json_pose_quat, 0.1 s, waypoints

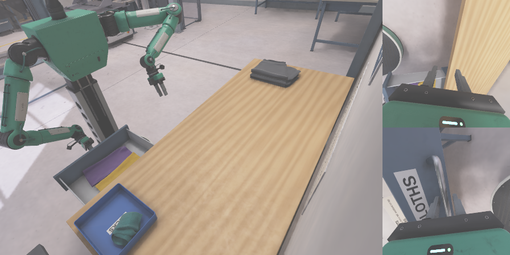R 222 -232 673, 82 0 -57, -57 -1 -82, 32. L 470 222 964, 44 -6 -90, 90 0 44, 46. Base. Camera 1349 -467 1646, -52 53 -67, 77 63 -10
{"right": {"position": [0.222, -0.232, 0.673], "rotation": [0.329, -0.629, 0.623, -0.329], "gripper": 0.032}, "left": {"position": [0.470, 0.222, 0.964], "rotation": [0.179, 0.693, 0.684, 0.139], "gripper": 0.046}, "base": [0.000, 0.000, 0.000]}

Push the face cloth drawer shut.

{"right": {"position": [0.223, -0.231, 0.674], "rotation": [0.328, -0.630, 0.624, -0.327], "gripper": 0.000}, "left": {"position": [0.470, 0.223, 0.965], "rotation": [0.176, 0.693, 0.685, 0.136]}}
